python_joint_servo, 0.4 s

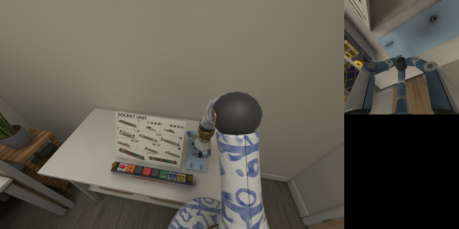R joints -22 31 -13 118 11 33 61, 458 73 109, 0 -1 -100, 51 -86 1, 21, tips 0 -19 146, 16 9 146, -16 9 146. Torso joints 582. Base. Camera 21 164 812, 72 12 -69, 16 -99 0
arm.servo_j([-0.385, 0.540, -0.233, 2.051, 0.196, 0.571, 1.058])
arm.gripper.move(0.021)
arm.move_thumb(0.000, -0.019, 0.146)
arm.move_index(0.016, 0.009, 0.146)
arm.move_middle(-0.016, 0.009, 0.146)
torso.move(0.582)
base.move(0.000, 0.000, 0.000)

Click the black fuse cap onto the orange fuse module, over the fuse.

arm.servo_j([-0.665, 0.465, -0.225, 2.168, 0.176, 0.538, 1.300])
arm.gripper.move(0.006)
arm.move_thumb(0.000, -0.010, 0.141)
arm.move_index(0.004, 0.002, 0.140)
arm.move_middle(-0.003, 0.002, 0.139)
